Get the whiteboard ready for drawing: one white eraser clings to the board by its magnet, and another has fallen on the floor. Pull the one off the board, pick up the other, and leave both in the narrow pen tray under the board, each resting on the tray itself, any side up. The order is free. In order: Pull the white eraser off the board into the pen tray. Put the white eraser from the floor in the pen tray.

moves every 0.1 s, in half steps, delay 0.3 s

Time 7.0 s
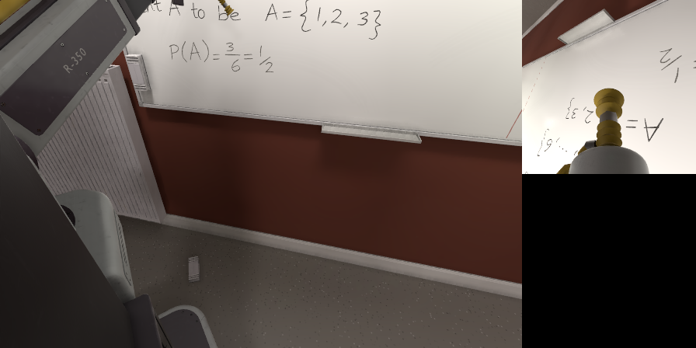C536 R477514446560579514436537567040e442486418

hold
R489508505505498507500
R474520511511494515500
R462530518518490523500
R453536522522490527500
R445538525521490530500
R440540527522490532500
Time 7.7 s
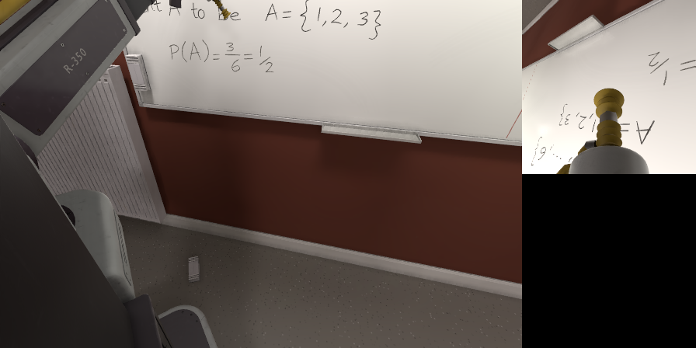C536 R474517448554582520431529567040e441487417

R435542532522494532500
R429546532521496530500
R424548536520498526500
R421548535517502525500
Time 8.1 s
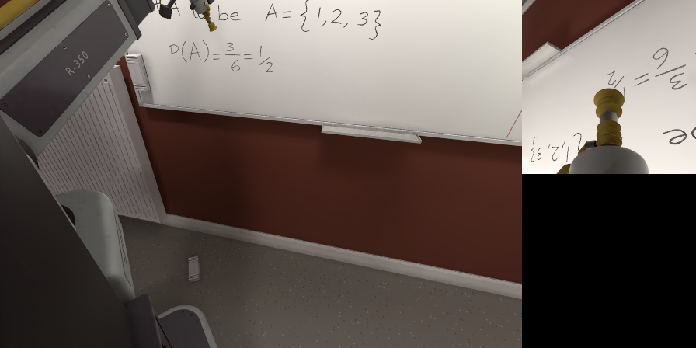C536 R462525453533587537423502564040e440492414

R417548539516504523500
R415548540516506522500
R411550542516508517500
R409550542517510515500
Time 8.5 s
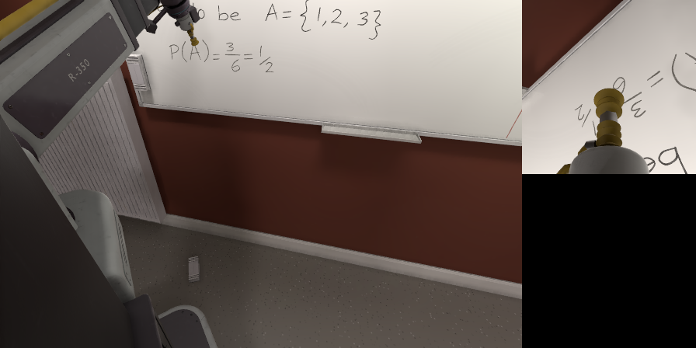C536 R448534460518586547425481563040e433501414

R409548542517512510500
R408546543521512509500
R408544543524514505500
R408544543527514502500
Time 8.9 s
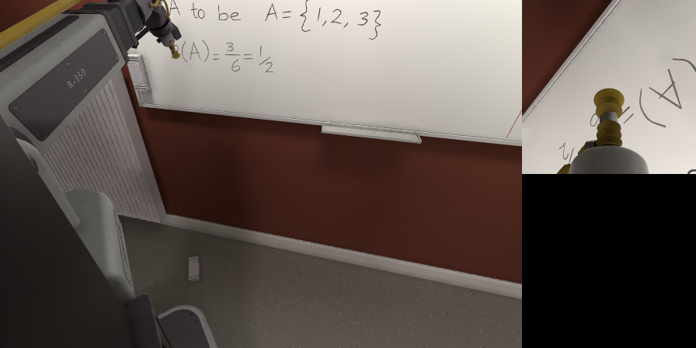C536 R426546470510581558433462564040e421511418

R409542542531514496500
R412540543534514494500
R416536542534514494500
R418532543536512492500
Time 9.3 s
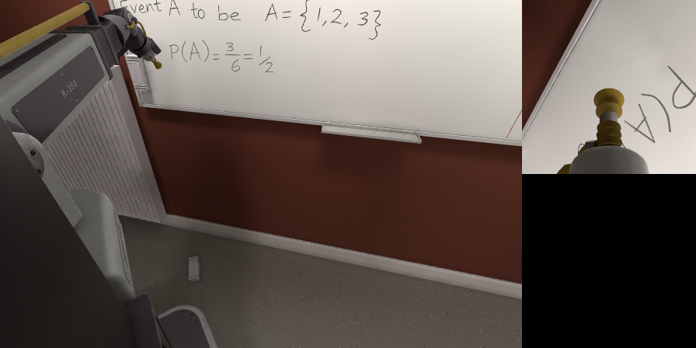C536 R407556479515569570441449563040e403524420

R422528541537508491500
R428526541536502493500
R435522541536500493500
R439518541534498494500
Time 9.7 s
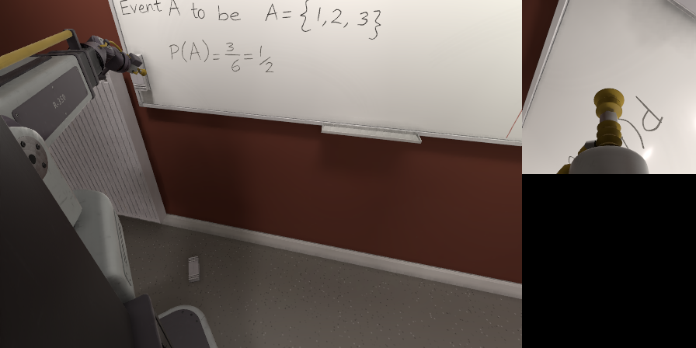C536 R388563488526548584443438553040e384538423

R446516538534498494500
R454516535534496494500
R460516534533496495500
R467514531529496497500
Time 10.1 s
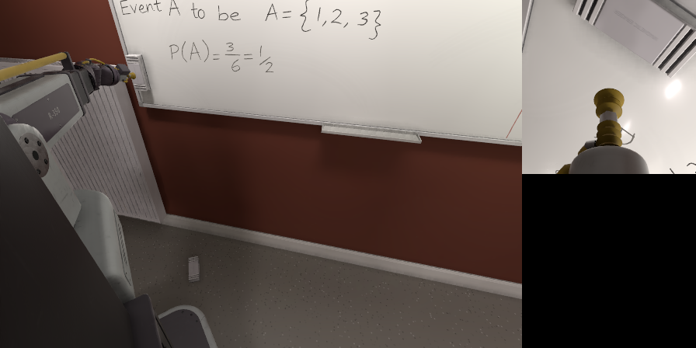C536 R375568497527524593440429536040e370552428

R479508522519498499500
hold
R498500501502500499500
hold
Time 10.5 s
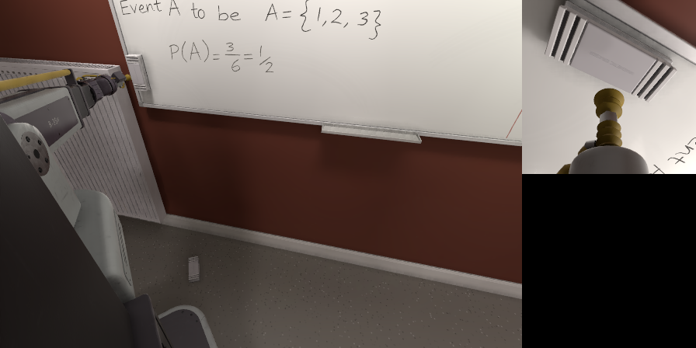C536 R367571504525502597437425518040e363565433

hold
R503500512
R508500529
R510500544
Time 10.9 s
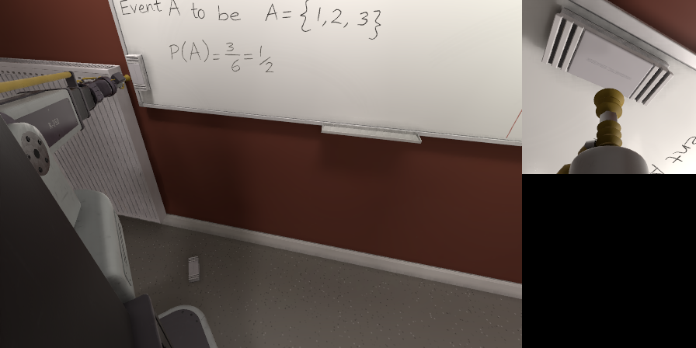C536 R366571504525500597436425517040e362567434

R511500547500500500460
R510500539
R508500529
R504500520
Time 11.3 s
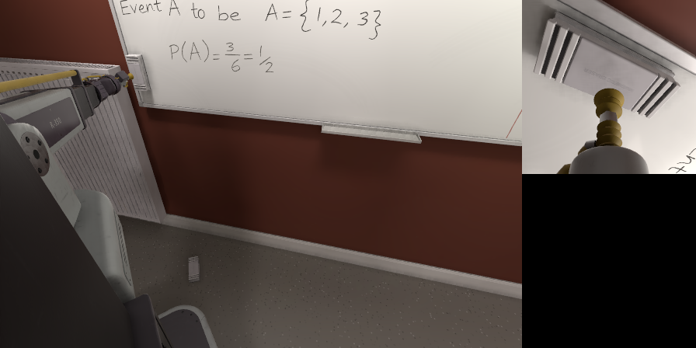C536 R367571511525500597436425517040e363567440

R504500514
R503500507
hold
hold
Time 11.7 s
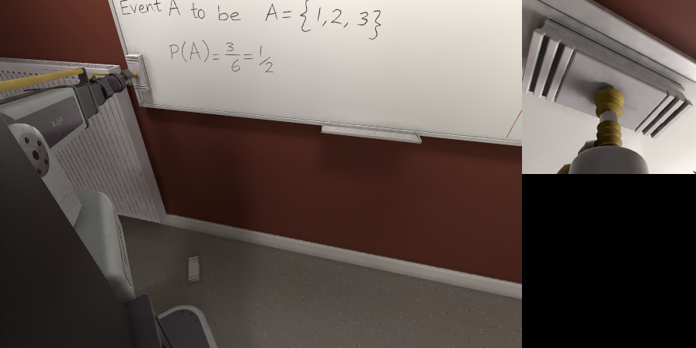C536 R369572517525500597436425517000e364567446

R500498494
R496498486
R493498473
R493502464498500501500
R506504456489502505500
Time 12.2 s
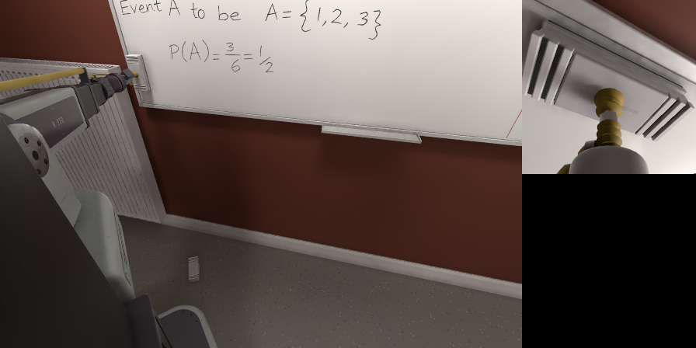C536 R369572517525500597436425517000e364567447

R521506452480502510500
R537510448475502517500
R550516442470504521500
R560518440470504521500
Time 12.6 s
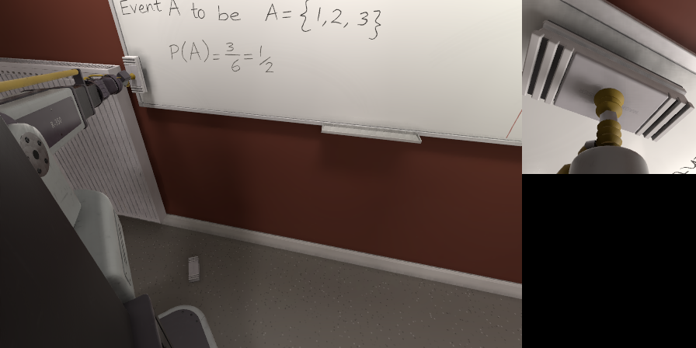C536 R369572510526504597437424520000e364566440

R569518436470506521500
R577518435469508524500
R582518433469508524500
R585516434471508525500
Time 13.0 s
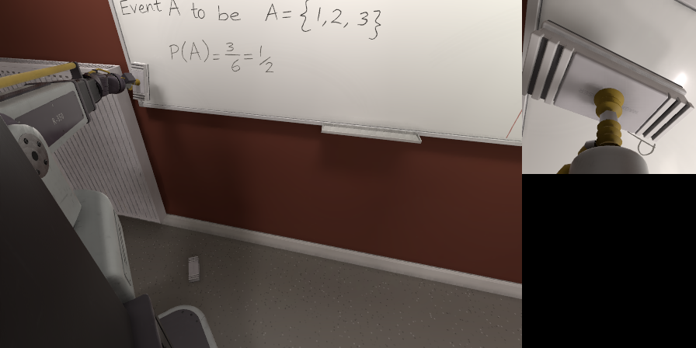C536 R379575498526526593449422536000e373559429

R588516435471510525500
R588514437472512527500
R589512439474514526500
R594512441478516525500
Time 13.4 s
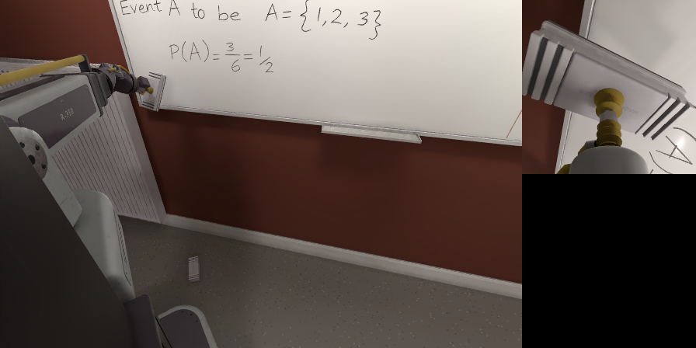C536 R396578484524550583465425556000e388552419

R597510442480518524500
R599506446482522525500
R598504450484524524500
R596504455487526521500
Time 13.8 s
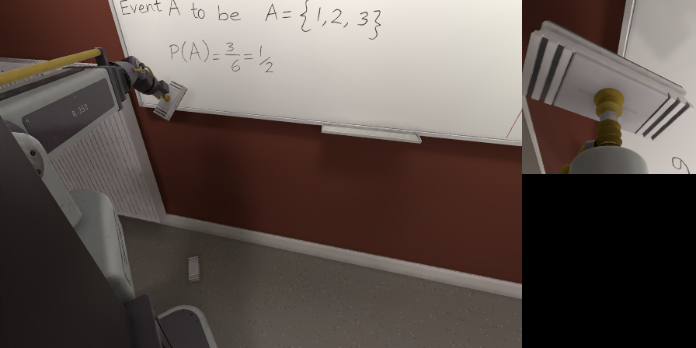C536 R415581471520569570485432572000e406547412

R598504459491528519500
R600502464494530518500
R600502469495532515500
R601502473497534514500
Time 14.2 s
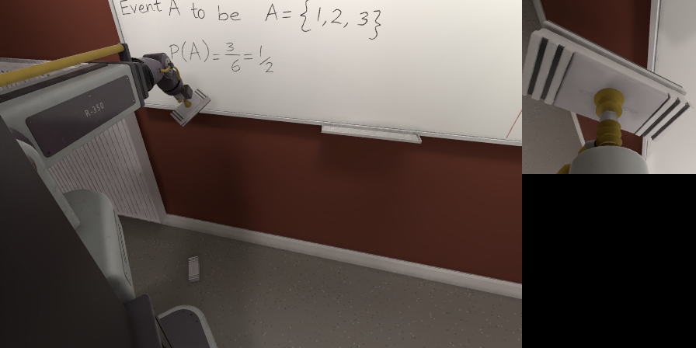C536 R436582460517580558509440580000e424544407

R601502477501534513500
R603502483503532512500
R603502487506530510500
R607502492508530510500
